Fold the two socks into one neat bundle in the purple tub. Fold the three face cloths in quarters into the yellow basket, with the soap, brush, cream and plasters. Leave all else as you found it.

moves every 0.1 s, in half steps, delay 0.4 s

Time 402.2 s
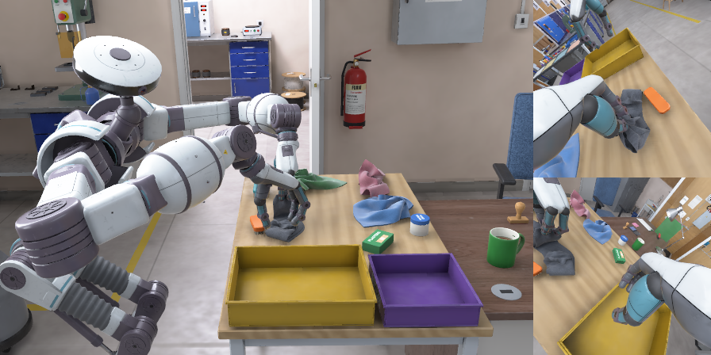C521 R505641552500600500595500532050t521523653i530593654m506594654e406599455 L510658628499600506491494599000t519454653i532439654m506437653e470621753

L499512470493510501500
L499512470493508501500
L498516470493508501500
L497518471491508500500
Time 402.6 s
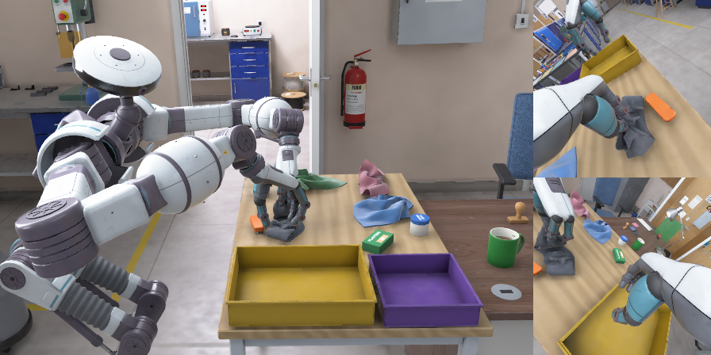C521 R505641552500600500595500532050t521523653i530593654m506594654e406599455 L510660621500600502498498600000t519454653i532439654m506437653e473624749

L498522472491508500500
L498524474494508499500e507518486
L497524476494508499500e507514486
L497520480494508499500
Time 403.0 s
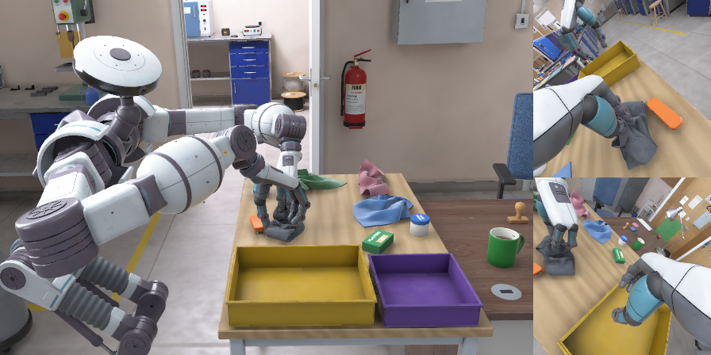C521 R505641552500600500595500532050t521523653i530593654m506594654e406599455 L510663614499600497505503600000t519454653i532439654m506437653e475628745

L497516485495506502500
L498512490
L499508493497502501500
hold
